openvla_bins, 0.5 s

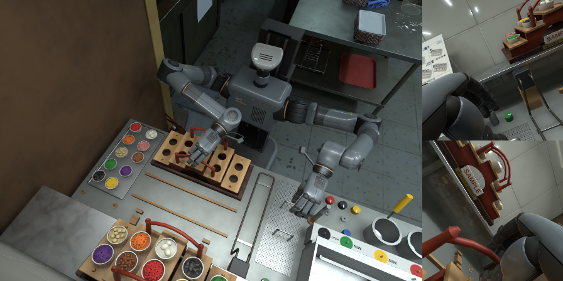R -64 79 1023, -62 63 47, -34 32 -88, 24, tips 16 26 124, 25 67 125, 6 67 125, -13 40 66. L 294 227 923, -40 72 56, 24 -51 83, 36, tips 17 -20 124, 26 -73 125, 6 -73 125, -15 -73 121. Base. Camera 1869, 3 -55 -84

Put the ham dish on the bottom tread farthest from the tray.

137 103 107 126 128 128 64 128 128 128 128 128 128 128 128 128 128 128 128 128 128 128 128 128 128 96 128 128 128 128 128 128 128 128 128 128 128 128 128 128 128
